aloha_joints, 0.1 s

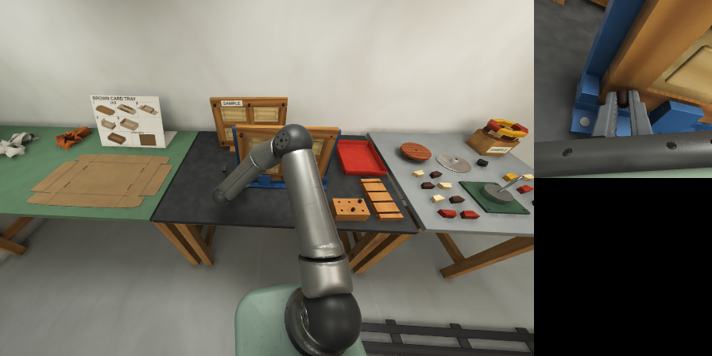R joints 2 57 42 111 57 -81 109, 627 145 63, 79 -43 -43, -18 -85 50, 13. Torso joints 513. Base. Head -9 47. Camera 11 137 705, 67 -11 -73, -16 -99 0
[0.040, 0.988, 0.725, 1.933, 1.003, -1.407, 1.902, 0.11, 0.513, 0.000, 0.000, 0.000, -0.159, 0.819]

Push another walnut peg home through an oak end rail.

[0.040, 0.989, 0.724, 1.931, 1.001, -1.406, 1.902, 0.21, 0.513, 0.000, 0.000, 0.000, -0.159, 0.819]
